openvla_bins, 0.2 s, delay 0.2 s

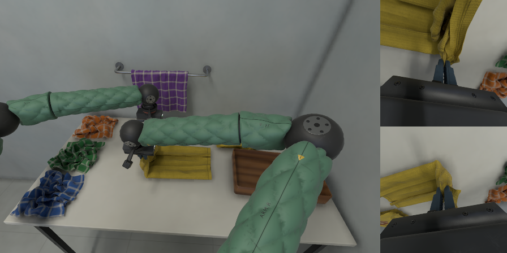R -196 126 804, -6 50 86, -100 -9 -2, 6. L -190 24 929, -8 76 64, -100 -10 -1, 4. Base. Camera 745, 2 -77 -64

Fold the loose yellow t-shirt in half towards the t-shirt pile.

151 125 124 128 127 129 13 152 125 124 128 127 129 13 128 128 128
